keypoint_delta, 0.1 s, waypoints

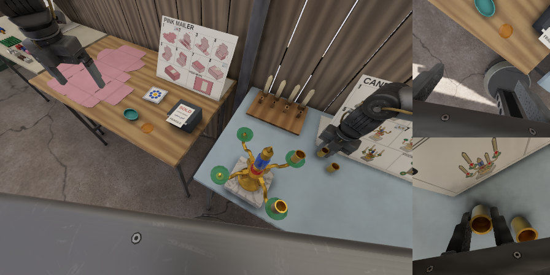R 480 604 321, 0 100 0, 72 0 -69, 29. L -367 319 402, 0 100 0, 99 0 -12, 110. Base. Camera 634, 0 84 54, 100 0 0

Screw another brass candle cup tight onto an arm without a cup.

R446465503516500471486500531 L498500499 B500500501
